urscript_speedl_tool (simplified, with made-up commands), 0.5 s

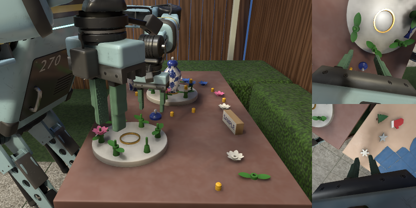R -72 179 353, 0 100 0, 79 0 -62, 27. L -17 364 804, 0 100 0, -96 0 29, 62. Base. Camera 461, 0 40 92, 100 1 0

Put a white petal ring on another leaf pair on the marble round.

right: speedl(in_tool([0.000, 0.000, 0.000, 0.00, 0.00, 0.00]), a=5)
right: rq_move(192)
left: speedl(in_tool([-0.173, -0.149, 0.011, 0.00, 0.00, -0.08]), a=5)
left: rq_move(110)
set_base([0.000, 0.000, 0.000])
